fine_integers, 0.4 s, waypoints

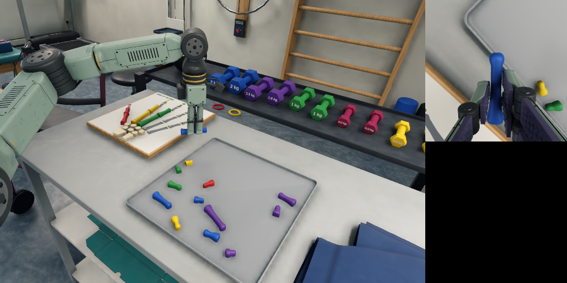R 763 -27 86, 1 -1 -100, -65 -76 0, 13. Base. Camera 212 -480 511, 68 47 -55, 59 -80 5
76322,-2748,8639,29418,-10884,117,1347,0,0,0

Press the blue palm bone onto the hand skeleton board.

76323,11737,7812,31079,-4697,3,1,-15,-15,0
